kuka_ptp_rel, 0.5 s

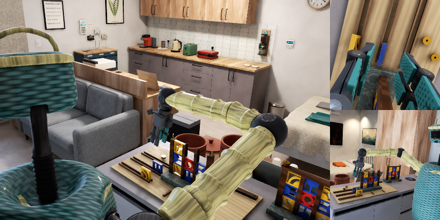R joints 115 42 73 100 108 75 0, 778 -131 202, 12 17 -98, 82 -57 0, 40. Torso joints 689. Base. Camera -429 -320 821, 93 12 -36, 15 -99 4

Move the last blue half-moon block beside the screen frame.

PTP_REL {A1 -3.52, A2 -4.66, A3 -4.53, A4 -2.51, A5 -1.89, A6 3.30, A7 0.77}
